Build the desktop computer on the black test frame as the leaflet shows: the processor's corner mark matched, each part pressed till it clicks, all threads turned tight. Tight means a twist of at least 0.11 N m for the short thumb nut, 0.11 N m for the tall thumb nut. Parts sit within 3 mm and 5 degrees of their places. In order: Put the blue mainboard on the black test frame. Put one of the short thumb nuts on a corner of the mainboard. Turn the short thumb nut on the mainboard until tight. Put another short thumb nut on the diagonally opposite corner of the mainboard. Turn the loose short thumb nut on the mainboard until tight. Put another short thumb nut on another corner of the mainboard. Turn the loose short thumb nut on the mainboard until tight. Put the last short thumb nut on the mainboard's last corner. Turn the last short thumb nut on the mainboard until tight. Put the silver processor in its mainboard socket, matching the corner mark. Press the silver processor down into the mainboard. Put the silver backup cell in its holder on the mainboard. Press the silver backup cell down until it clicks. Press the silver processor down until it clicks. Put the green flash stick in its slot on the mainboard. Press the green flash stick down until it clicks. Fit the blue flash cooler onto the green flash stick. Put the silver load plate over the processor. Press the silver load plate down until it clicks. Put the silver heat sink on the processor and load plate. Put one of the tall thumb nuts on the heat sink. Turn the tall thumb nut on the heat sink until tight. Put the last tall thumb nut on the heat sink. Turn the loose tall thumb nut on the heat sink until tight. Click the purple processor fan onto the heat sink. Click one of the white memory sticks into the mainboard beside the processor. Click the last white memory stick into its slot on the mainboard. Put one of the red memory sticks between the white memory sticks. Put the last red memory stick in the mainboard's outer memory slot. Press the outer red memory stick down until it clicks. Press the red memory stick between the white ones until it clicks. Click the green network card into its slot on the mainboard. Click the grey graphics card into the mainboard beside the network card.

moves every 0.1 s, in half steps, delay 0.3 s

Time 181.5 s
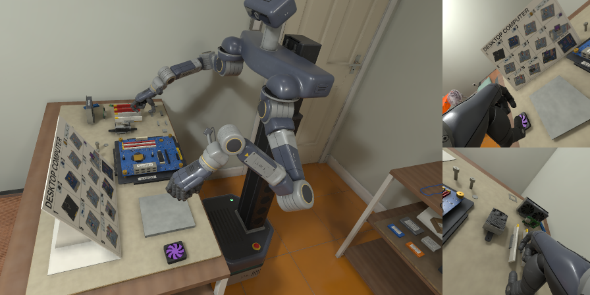C536 R421682566500600500401500486029t515516607i516578608m506543575r490540566l479539559e502621627 L494653395500600500594500535009t518471607i517436608m506456574r490460566l478461559e581648402

R434500600499488503500
R437506594498488501500
R453528570500490500500e472522484
R471546545501494502500
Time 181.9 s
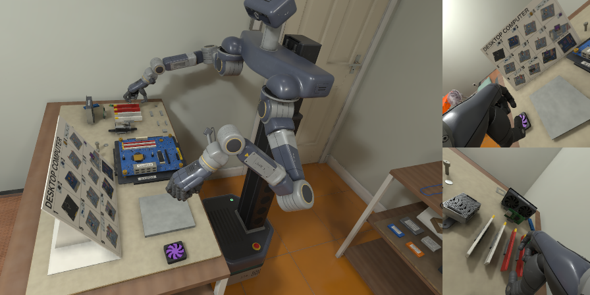C536 R406682588500600500403500477029t515516607i516578608m506543575r490540566l479539559e501617627 L494653395500600500594500535009t518471607i517436608m506456574r490460566l478461559e581648402

R487542522503496501500
R499528505
R503512501501500502500
hold
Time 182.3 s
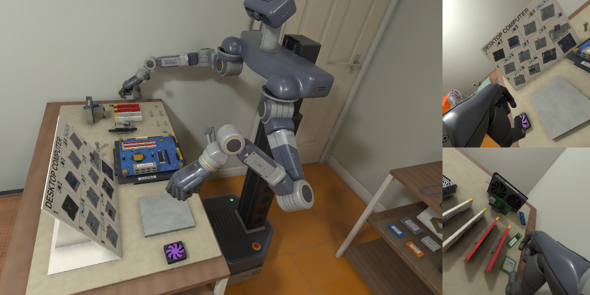C536 R397689602500600499404500471029t515516607i516578608m506543575r490540566l479539559e496623624 L494653396500600500594500535009t518471607i517436608m506456574r490460566l478461559e581648402

hold
hold
hold
hold
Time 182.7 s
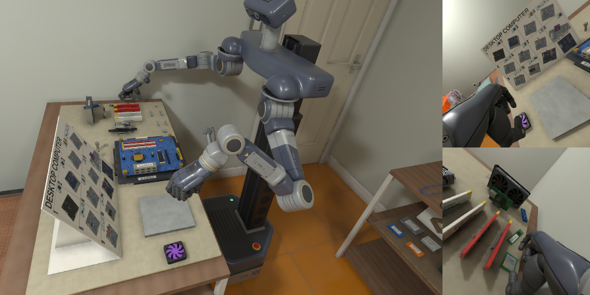C536 R397691603500600500404500471029t515516607i516578608m506543575r490540566l479539559e497624624 L494653395500600500594500535009t518471607i517436608m506456574r490460566l478461559e581648402

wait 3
R502498499
hold
hold
R504504500
R504510500
R504518500
R503524501
R503522501
